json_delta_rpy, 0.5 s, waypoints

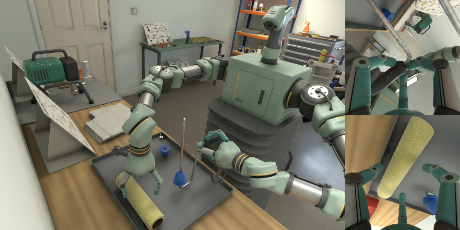R 617 -21 86, 0 0 -100, -100 1 0, 96, tips 0 -56 147, 48 28 147, -48 28 146. L 372 12 183, -1 -99 -14, 97 -4 25, 23, tips 0 17 128, 21 -10 132, -16 -6 131. Base. Camera 874 413 654, -57 -65 -50, -78 63 6

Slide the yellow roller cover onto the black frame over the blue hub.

{"right": {"position": {"x": 0.6, "y": -0.2, "z": -48.9}, "grip": 0.68, "thumb": {"thumb_x": 0.0, "thumb_y": -0.1, "thumb_z": -0.7}, "index": {"index_x": -0.2, "index_y": -0.2, "index_z": -0.3}, "middle": {"middle_x": 0.1, "middle_y": 0.0, "middle_z": -0.3}}, "left": {"position": {"x": 0.1, "y": 0.1, "z": 0.5}, "rotation": {"roll": 0.1, "pitch": 0.0, "yaw": 0.0}, "grip": 0.05, "thumb": {"thumb_x": 0.0, "thumb_y": -2.6, "thumb_z": -1.3}, "index": {"index_x": -24.0, "index_y": 7.2, "index_z": -16.9}, "middle": {"middle_x": 20.7, "middle_y": 0.4, "middle_z": -13.0}}, "base": {"forward": 0.1, "left": 0.1, "turn_left": 0.0}}
